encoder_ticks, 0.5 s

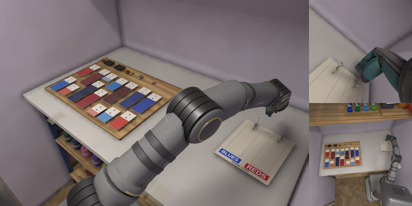R joints 22 50 8 62 11 26 -18, 690 -144 103, 13 5 -99, 98 -13 13, 0, tips 18 37 67, 15 39 104, 5 37 63. Torso joints 514. Base. Camera -29 -243 651, 58 53 -62, 65 -76 -4
2293,2617,2142,2753,2171,2340,1842,0,18,37,67,15,39,104,5,37,63,514,0,0,2048

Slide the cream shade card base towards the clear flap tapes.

2250,2618,2086,2721,2061,2400,1988,0,18,37,68,15,40,105,5,36,63,514,0,0,2048
